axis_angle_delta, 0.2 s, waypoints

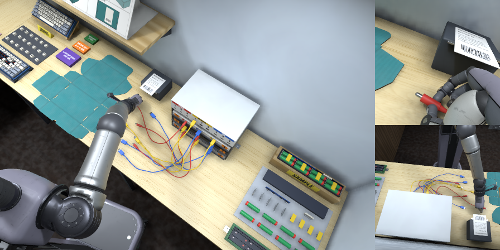R 648 30 18, 22 41 -88, 88 -48 0, 1, tips 15 28 90, 16 46 91, 6 38 53, -8 36 47. Base. Camera 81 -424 1130, 44 12 -89, 36 -93 5

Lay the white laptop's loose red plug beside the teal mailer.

position: 0.2 -0.1 -1.4; rotation: -0.17 -0.37 -0.91 0.2; gripper: 0.0; thumb: 0.1 0.6 -0.3; index: 0.1 -0.5 -0.3; middle: 0.0 0.0 0.0; ring: 0.0 -0.1 0.1
base: 0.0 0.0 0.0
